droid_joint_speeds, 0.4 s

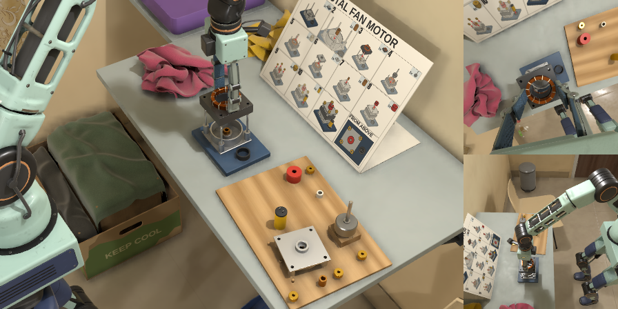R joints -10 38 1 89 -1 52 24, 568 108 158, 0 0 -100, -22 -98 0, 68. Torso joints 409. Base. Camera -60 -761 1092, 41 55 -73, 80 -59 0

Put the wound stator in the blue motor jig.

[0.00, 0.04, 0.00, 0.01, 0.00, -0.05, 0.00, 0.58, 0.000, 0.000, 0.000, 0.000]
